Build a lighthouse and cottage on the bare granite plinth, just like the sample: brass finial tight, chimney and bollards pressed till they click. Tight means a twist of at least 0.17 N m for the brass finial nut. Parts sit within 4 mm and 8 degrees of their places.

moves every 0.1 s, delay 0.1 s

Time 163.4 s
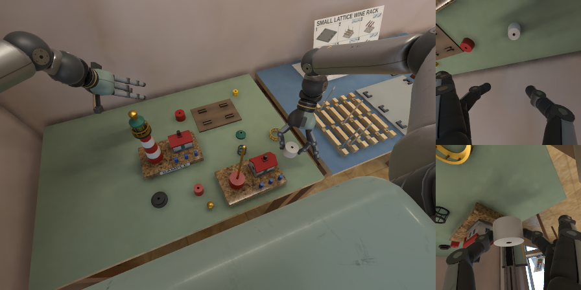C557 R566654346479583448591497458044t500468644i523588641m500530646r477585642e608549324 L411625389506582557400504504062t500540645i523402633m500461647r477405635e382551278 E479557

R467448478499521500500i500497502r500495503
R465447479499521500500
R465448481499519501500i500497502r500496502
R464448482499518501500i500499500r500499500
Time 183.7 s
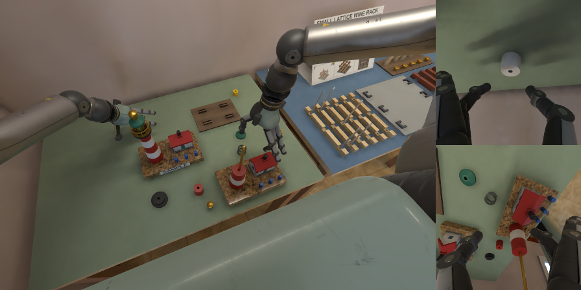C557 R535641350492599491571499430079t500446645i523599633m500542644r477603629e601537328 L411665390506582557400505504062t500540645i523402633m500461647r477405635e391573281 E479557

R511499517507502493500t500509498m500490488 L501503498
R505499508t500509494m500496493
Rt500509491m500496496
Rt500509489
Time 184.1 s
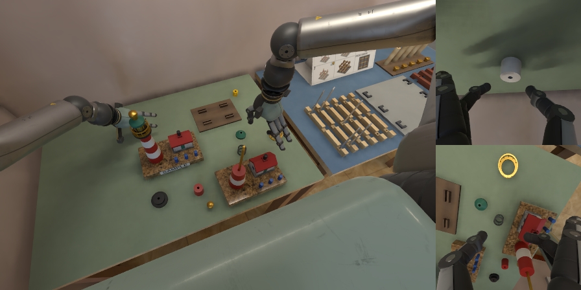C557 R539641357500600499570500428058t500456643i523599633m500531632r477603629e599536329 L410667390506582557400505504062t500540645i523402633m500461647r477405635e391574281 E479557

Rt500510488m500498499
Rt500509493m500498499
Rt500505502i500502498m500491497r500498502
Rt500497502i500504497m500500501r500499500
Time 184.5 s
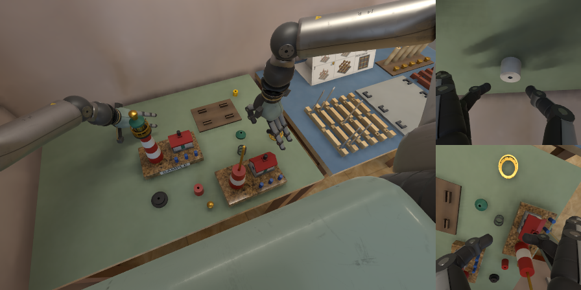C557 R539641357500600499570500428044t500468630i523599633m500529630r477603629e599536330 L410667390506582557400505504062t500540645i523402633m500461647r477405635e391574282 E479557

Rt500499498m500502501 L499498498
Rt500499498m500502501r500501499
Rt500502496m500502500r500504496
Rt500502498m500501500r500504496
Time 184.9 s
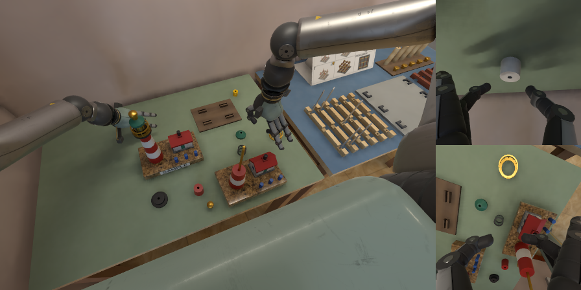C557 R539641357500600499570500428044t500467630i523602630m500528630r477599632e599536330 L410667390506582557400505504062t500540645i523402633m500461647r477405635e391574281 E479557

Rr500504496
Rr500502498 L500502499t500497500m500504500r500493494
L499506498t500495500i500496497m500508499
L498512497500499500500t500499500i500496496m500501500
L498518497t500497500m500504499
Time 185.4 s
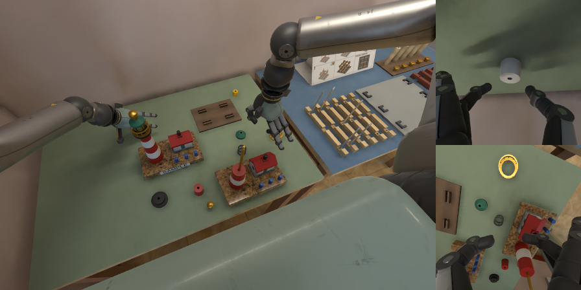C557 R539641357500600499570500428043t500469629i523602629m500529630r477599632e599536330 L410669390506582557400505504055t500538645i523401632m500465647r477401632e392576282 E479557

L500518498t500499500m500499500r500496497
Rr500503498 L499512499
L500507499i500499499r500498498
Rr500504496 L500502499501500501500
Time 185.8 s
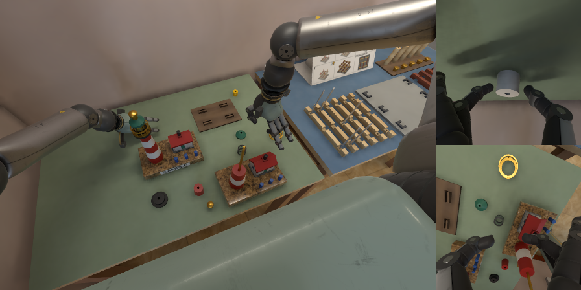C557 R539641357500600499570500428043t500469629i523602629m500529630r477600632e599536330 L410676389506582557400505503054t500537645i523398629m500466646r477398629e395580282 E479557

hold
Rr500502498
L499499498
hold
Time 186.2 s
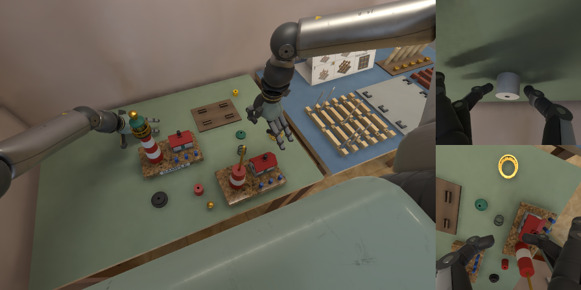C557 R539641357500600499570500428043t500469629i523602629m500529630r477603629e599536330 L410676389505582558400504503054t500537645i523398629m500465646r477397629e395580282 E479557

Lt500498500m500502500
Lt500495500m500505500
hold
Lt500495500m500505500
Lt500495500m500505500
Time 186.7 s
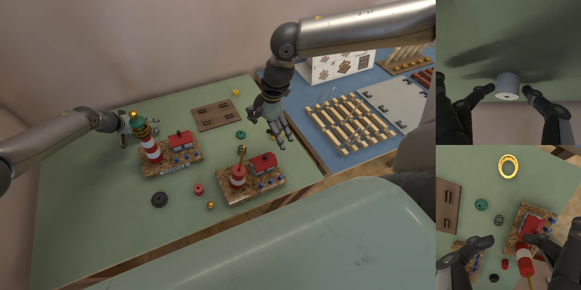C557 R539641357500600499570500428043t500469629i523602629m500529630r477603629e599536330 L410676389505582558400504503046t500533645i523398629m500470647r477397629e395580282 E479557

Lt500495500m500505500
Lt500495500m500505500
Lt500495500m500505500
Lt500497499i500500501m500505499r500501501
Lt500491498i500503503m500514496r500505504
L500498498t500485495i500506505m500523491r500506505
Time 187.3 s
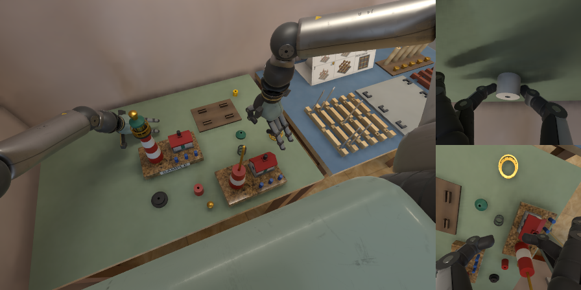C557 R539641357500600499570500428043t500469629i523602629m500529630r477603629e599536330 L410676389505582558400504503038t500529645i523397629m500473647r477398629e395580282 E479557

L500493498t500484495i500506505m500524491r500506505
L500485499t500483495i500506505m500524492r500506505
L504473499500502499500i500506505m500524492r500506505
L508463498500506499500i500507505r500507505
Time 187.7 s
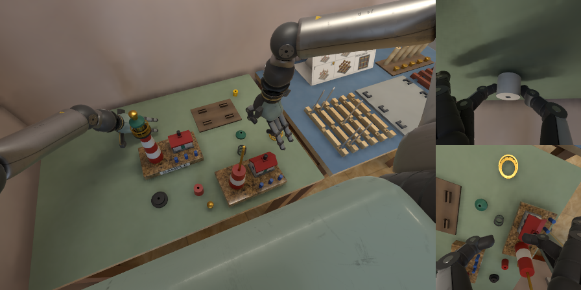C557 R539641357500600499570500428043t500469629i523602629m500529630r477603629e599536329 L410672389505582557400504504035t500528645i523404634m500475646r477405635e392576281 E479557

L517454497500513500500i500507505r500507505
L527449498500520500500i500507504e492467503
L536448498500525500500i500507504r500505503
L542451497499529500500
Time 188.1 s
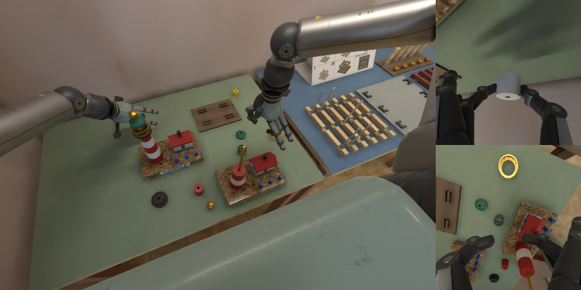C557 R539641357500600499570500428043t500469629i523602629m500529630r477603629e599536330 L419652389518581555403504526035t500528645i523412640m500475646r477412640e387563281 E479557

L546455497499532500500i500506503r500502501
L547456497500533500500i500506503r500502501
L549458493500532500500
L550460489500531500500i500504502r500502501
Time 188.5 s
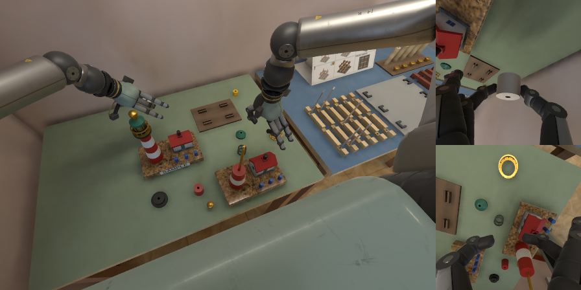C557 R539641357500600499570500428043t500469629i523602629m500529630r477603629e599536330 L440633387540582541426503567035t500528645i523419644m500475646r477415642e392551286 E479557

L549463485500528500500
R500499498 L549464481499525500500i500502501r500502501
L549467474499522500500e517474508
L548471468500518499500
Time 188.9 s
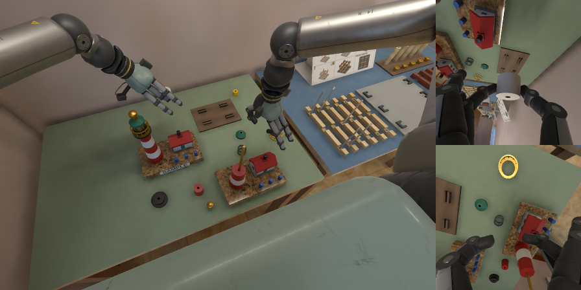C557 R539641357500600499570500428043t500469629i523602629m500529630r477603629e599536329 L461617379553582522458503591035t500528645i523422645m500475646r477417643e401540291 E479557

L545475462500514499500r500502501
L544478459499512500500
L544480458499511500500
L545482456500510500500
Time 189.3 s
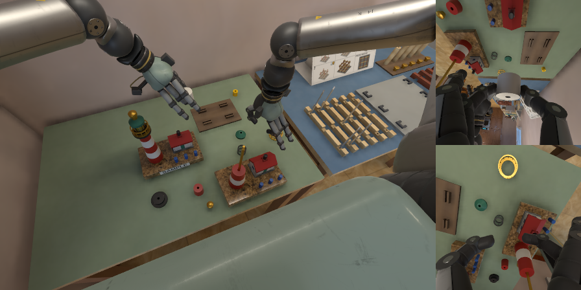C557 R539641357500600499570500428043t500469629i523602629m500529630r477603629e599536330 L482607363556582510478503598035t500528645i523422645m500475646r477418644e401533290 E479557

L543486453500509499500
L541490451500509499500
L540492450499509500500e507495503
L539492451499508500500e510493504
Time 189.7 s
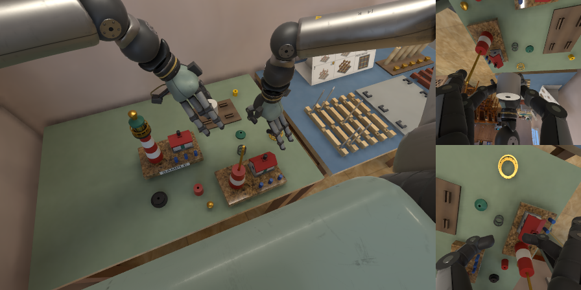C557 R539641357500600499570500428043t500469629i523602629m500529630r477603629e599536330 L500602343557582503492503600035t500528645i523422645m500475646r477419644e402531290 E479557

L537493454500507500500
L532494460500506499500
L523496470500505499500
L513497481500503500500
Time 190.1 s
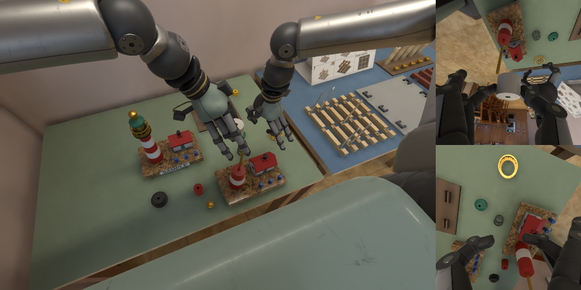C557 R538641357500600499570500428043t500469629i523602629m500529630r477603629e598536330 L515600324557582497501503600035t500528645i523422645m500475646r477419644e406530292 E479557

L505498490
hold
L500499499500501499500
hold
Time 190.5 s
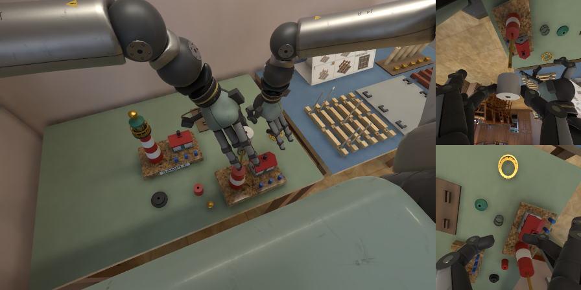C557 R538641357500600499570500428043t500469629i523602629m500529630r477603629e599536330 L517599321557582496503503600035t500528645i523422645m500475646r477419644e407530293 E479557

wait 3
L499499498
hold
hold
L500503498
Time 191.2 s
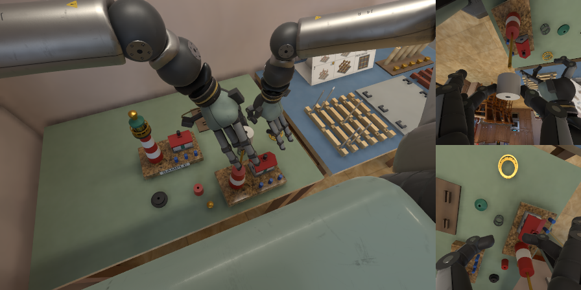C557 R538641357500600499570500428043t500469629i523602629m500529630r477603629e599536330 L517599321557582495504503600035t500528645i523422645m500475646r477419644e407530293 E479557

L501508498500500501500
L501513497
L500515498
L500514498
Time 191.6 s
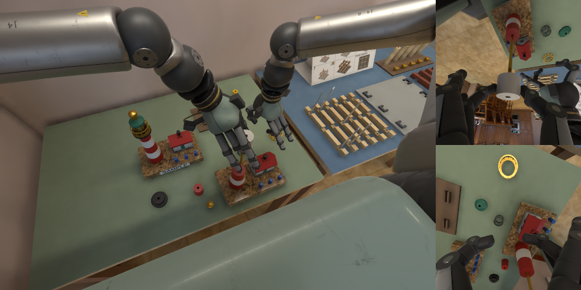C557 R538641357500600499570500428043t500469629i523602629m500529630r477603629e598536330 L518605320557582495504503600035t500528645i523422645m500475646r477419644e408532294 E479557

L499509498
L499504498
hold
hold
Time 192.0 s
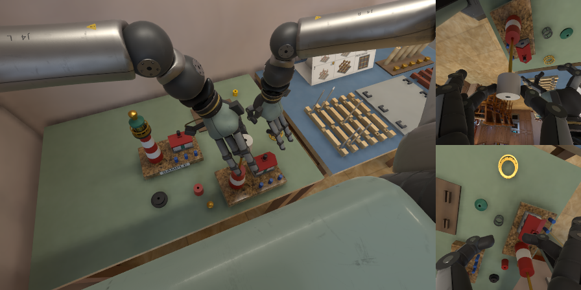C557 R538641357500600499570500428043t500469629i523602629m500529630r477603629e599536330 L518607320557582495504503600035t500528645i523422645m500475646r477419644e408534294 E479557

hold
L499507499
L499517499
L499531499e504515504
L499542499
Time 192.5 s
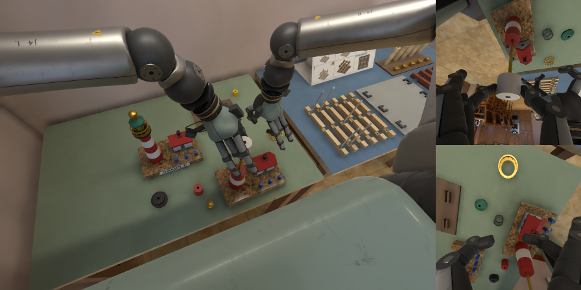C557 R538641357500600499570500428043t500469629i523602629m500529630r477603629e599536330 L518612321557582495504503600035t500528645i523422645m500475646r477419644e409538295 E479557

L499550498
L499552499
L499544499501499500500
L499533498
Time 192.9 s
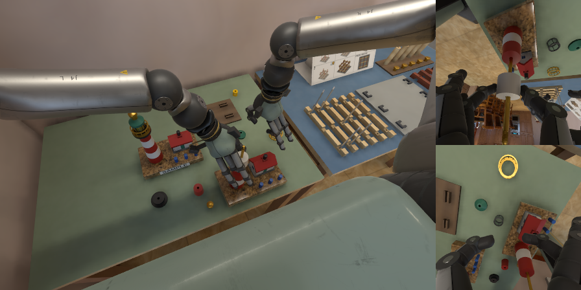C557 R538641357500600499570500428043t500469629i523602629m500529630r477603629e599536330 L518634321557582495504503600035t500528645i523422645m500475646r477419644e411551297 E479557

L499521498
L499513498
hold
hold
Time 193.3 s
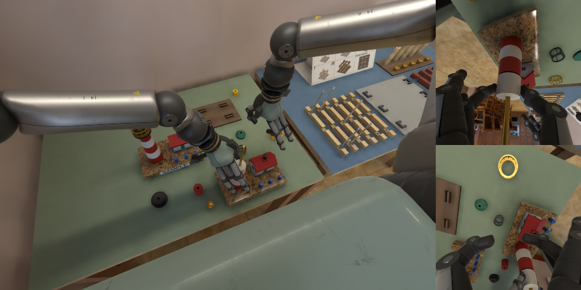C557 R538641357500600499570500428043t500469629i523602629m500529630r477603629e599536330 L518643321557582496503503600035t500527645i523422645m500475646r477419644e412555297 E479557

hold
Lt500487496m500518494r500501500
Lt500496499m500506499
Lt500501500m500500501r500499500
Lm500499500r500499500
L500500498t500501500
L499499498t500501500m500500499
L496495499t500503500m500498500
L493489499t500507500i500492496m500493500r500493496
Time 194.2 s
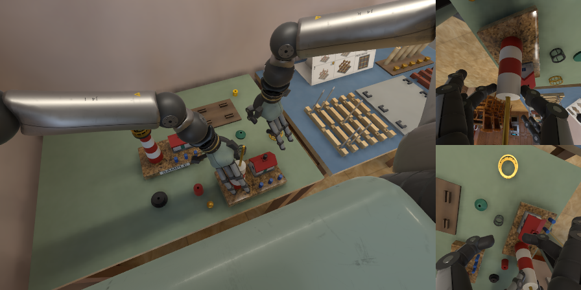C557 R538641357500600499570500428043t500469629i523602629m500529630r477603629e598536330 L518642321557582496503503600040t500530645i523422645m500473646r477418644e411555297 E479557

L490484499t500511500i500486492m500489500r500489493
L487484499t500509500i500486492r500488493
L482493498i500487491m500494500r500489492e487491495
L477505495t500502500i500488491r500490492
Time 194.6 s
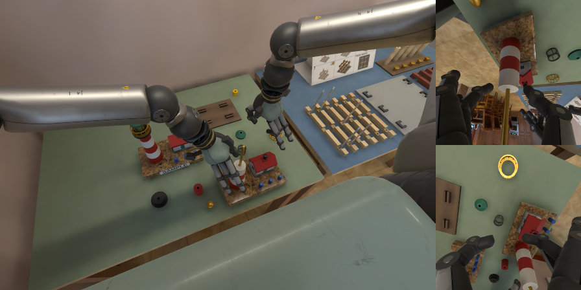C557 R538641357500600499570500428043t500469629i523602629m500529630r477603629e599536330 L513637321557582496503503600058t500539645i523409638m500463646r477408638e406551295 E479557

L470521493i500490492r500491493
L464534491
L460542490499501499500r500496497
L459545490499502499500
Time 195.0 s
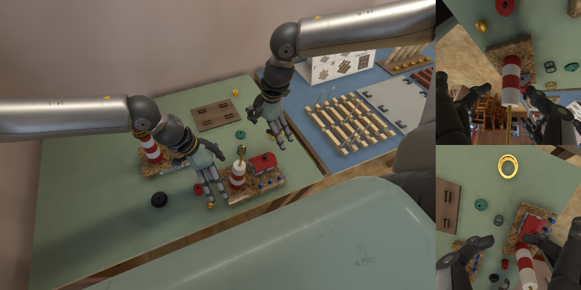C557 R538641357500600499570500428043t500469629i523602629m500529630r477603629e599536330 L500648319557582496503503600060t500540645i523399630m500462646r477398630e396557289 E479557

L462540491500501500500i500499499
L467533493501499500500
L476523494e490508491
L485513496500499500500e496504496
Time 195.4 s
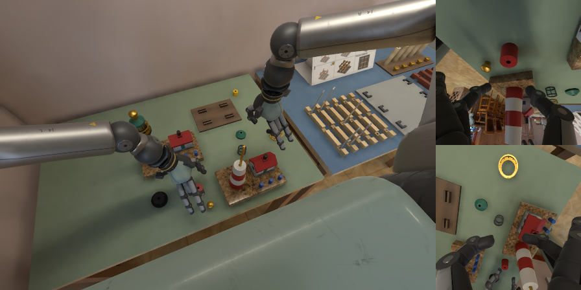C557 R539641357500600499570500428043t500469629i523602629m500529630r477603629e599536330 L485664316558582496503503600060t500540645i523398629m500462646r477397629e389564283 E479557

L493505498
L497502498
hold
L499499499
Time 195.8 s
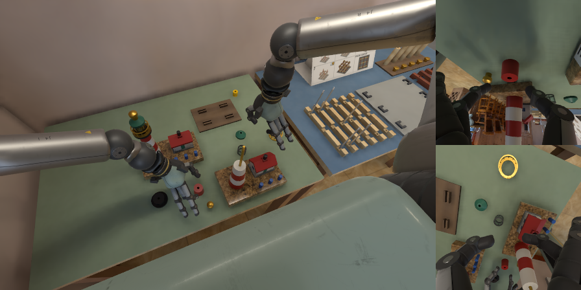C557 R539641357500600499570500428043t500469629i523602629m500529630r477603629e599536330 L482667316557582496503503600060t500540645i523398629m500462646r477397629e389565282 E479557

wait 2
L500505499t500497500m500503500
L500510499t500495500m500505500
L500516498
L500519499t500495499i500501501m500508499
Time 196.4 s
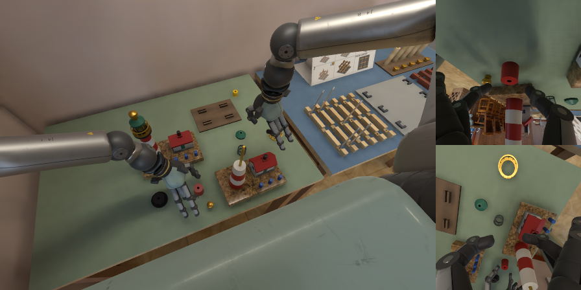C557 R539641357500600499570500428043t500469629i523602629m500529630r477603629e599536330 L482670316557582496503503600055t500537645i523398629m500465646r477397629e390567283 E479557

L500517498t500499500i500499500m500501500
L500511499t500496499i500500501m500505499
Lt500500501i500499500m500498501
hold
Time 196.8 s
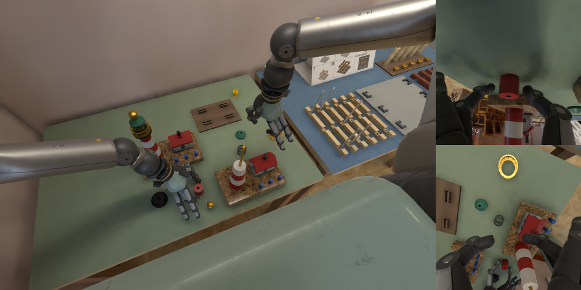C557 R539641357500600499570500428043t500469629i523602629m500529630r477603629e599536330 L482677316558582496503503600047t500534644i523397629m500469646r477397629e391571283 E479557

hold
L499500499500499500500t500498500m500502500
Lt500495500m500505500
Lt500494500
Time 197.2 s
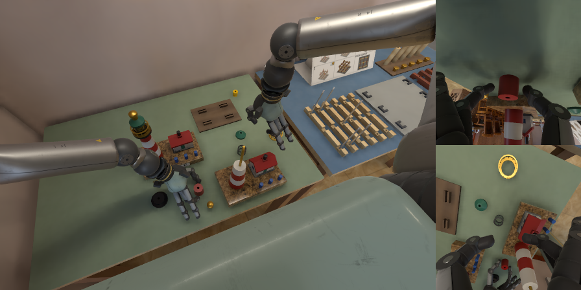C557 R539641357500600499570500428043t500469629i523602629m500529630r477603629e599536330 L482677316557582496502503600048t500534645i523397629m500468647r477397629e391571283 E479557

Lt500494500m500505500
Lt500494500m500505500
Lt500494500m500505500
Lt500494500m500505500
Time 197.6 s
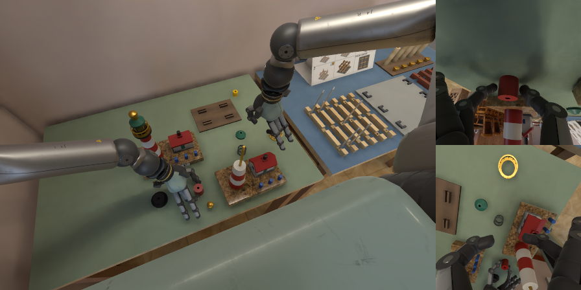C557 R539641357500600499570500428043t500469629i523602629m500529630r477603629e599536330 L482677316558582496502503600036t500528645i523397629m500474647r477397629e391571283 E479557

Lt500497500m500506500
Lt500494498i500502501m500509497r500501501
L499498499t500489496i500505505m500518493r500504503
L499493499t500483494i500506505m500525490r500507506
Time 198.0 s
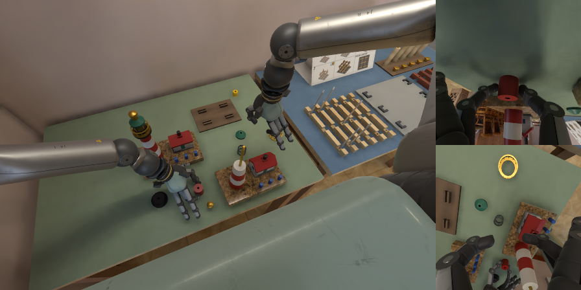C557 R539641357500600499570500428043t500469629i523602629m500529630r477603629e599536330 L482677316557582496502503600031t500525645i523399630m500477647r477399630e391571283 E479557

L500485499i500506505r500507506
L501473499t500483494i500506505m500524491r500506505
L503462499i500506505r500506505
L506451500i500507505r500506504e494470501
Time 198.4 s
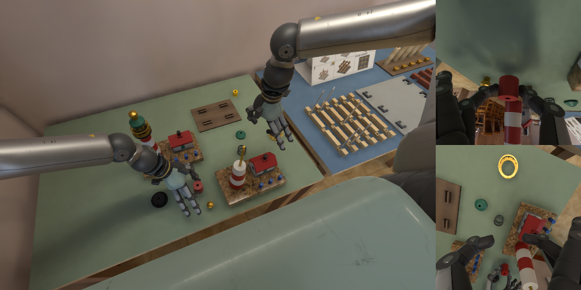C557 R539641357500600499570500428043t500469629i523602629m500529630r477603629e599536330 L482666316557582496502503600030t500524645i523406636m500477646r477406637e388565282 E479557

L511441501500499500500e495464501
L516438501500498500500r500503502e499465503
Re499500501 L520438502499497500500i500504502r500505503e504467504
L524438504500497500500i500505503r500505503e507468506
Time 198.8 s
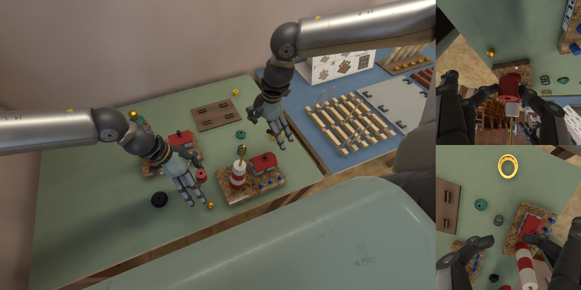C557 R539641357500600499570500428043t500469629i523602629m500529630r477603629e599536330 L489640317557582498499503600030t500524645i523412640m500477646r477411640e388550283 E479557

L526440503500498500500e511468507
L527441503i500505503r500503502e515468508
L527442504e518468508
L527448504500501500500e520471508
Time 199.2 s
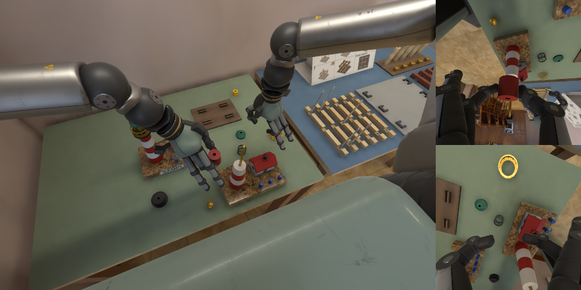C557 R539641357500600499570500428043t500469629i523602629m500529630r477603629e599536330 L500615318557582499497503600030t500524645i523417643m500477646r477415643e393536286 E479557

L528454503500503500500e521475508
L528469503500504500500r500499499e524483510
L528482504500503499500
L524492503500502499500
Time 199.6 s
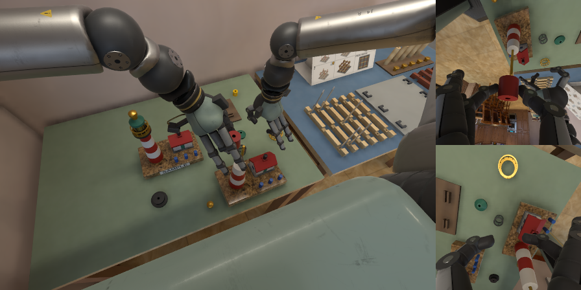C557 R539641357500600499570500428043t500469629i523602629m500529630r477603629e599536330 L512600320557582496502504600030t500524645i523418644m500477646r477416643e404527290 E479557

L518495502500502499500r500501501
L509497500r500503501
hold
Lr500500499
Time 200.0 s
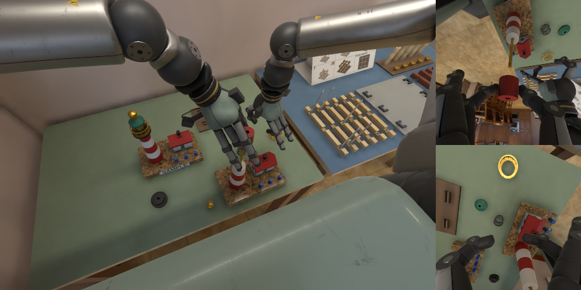C557 R538641357500600499570500428043t500469629i523602629m500529630r477603629e598536330 L517599321557582495503504600030t500524645i523418644m500477646r477418644e408527292 E479557

Lr500502501
Lr500504502
hold
L500500499
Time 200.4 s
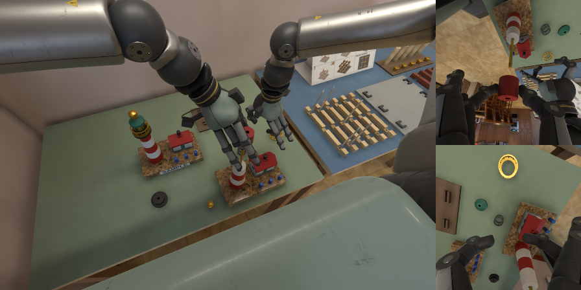C557 R538641357500600499570500428043t500469629i523602629m500529630r477603629e599536330 L517599321557582495503504600030t500524645i523418644m500477646r477421645e408527292 E479557

L499500499
hold
hold
hold
hold
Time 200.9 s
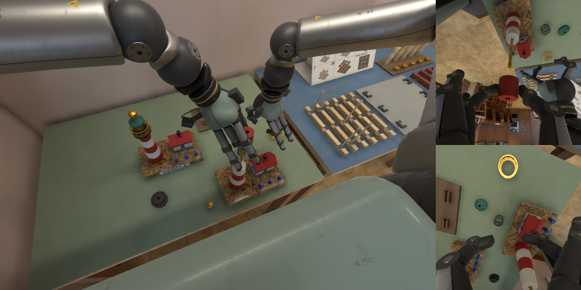C557 R538641357500600499570500428043t500469629i523602629m500529630r477603629e599536330 L517599321557582495503504600030t500524645i523418644m500477646r477422645e408527292 E479557

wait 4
L499504498500500501500
L499509498
L499513498
L499515498501500500500
L499513498
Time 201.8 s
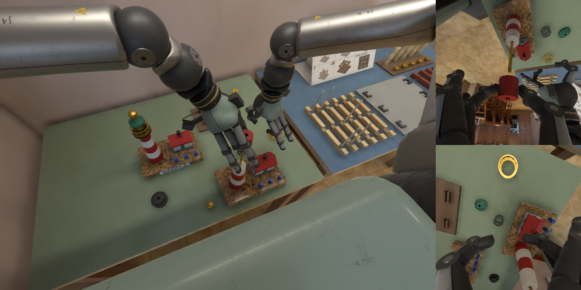C557 R538641357500600499570500428043t500469629i523602629m500529630r477603629e599536330 L517604321557582495503504600030t500524645i523418644m500477646r477422645e408530293 E479557

L499510498
hold
hold
L499499499
